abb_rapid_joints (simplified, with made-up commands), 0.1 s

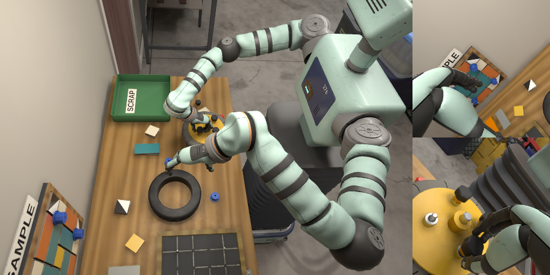R joints 75 18 -79 56 153 -125 -88, 424 -53 1011, 0 0 -100, -100 -5 0, 30, tips 12 18 105, 21 61 106, 5 61 105. L joints 78 79 -51 109 108 -97 79, 487 279 1310, 0 0 -100, -100 0 0, 81, tips 13 10 103, 20 -89 104, 5 -89 105. Torso joints 408. Base. Camera 523 581 1898, -11 -55 -83, -99 7 9
T_ROB_R: MoveAbsJ [74.8,18.4,-79.5,55.8,153.0,-125.3,-87.9], v10, fine, tool0;
T_ROB_R: g_MoveTo 30.3;
T_ROB_R: Set_thumb [12.5,18.0,105.2];
T_ROB_R: Set_index [21.1,60.9,106.0];
T_ROB_R: Set_middle [5.4,60.9,105.4];
T_ROB_L: MoveAbsJ [78.5,79.4,-51.3,109.2,107.9,-97.4,78.9], v10, fine, tool0;
T_ROB_L: g_MoveTo 80.6;
T_ROB_L: Set_thumb [12.7,10.4,103.3];
T_ROB_L: Set_index [19.9,-88.9,104.3];
T_ROB_L: Set_middle [5.4,-89.5,105.3];
Set_torso [407.6];
Set_base [0.0,0.0,0.0];

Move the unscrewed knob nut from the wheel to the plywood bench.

T_ROB_R: MoveAbsJ [71.3,26.3,-76.6,63.7,148.6,-106.9,-75.2], v400, fine, tool0;
T_ROB_R: g_MoveTo 33.5;
T_ROB_R: Set_thumb [12.5,16.0,105.2];
T_ROB_R: Set_index [20.1,61.8,105.5];
T_ROB_R: Set_middle [5.4,62.4,105.4];
T_ROB_L: MoveAbsJ [78.5,79.4,-51.3,109.3,107.9,-97.4,79.0], v10, fine, tool0;
Set_base [-0.1,0.0,0.0];
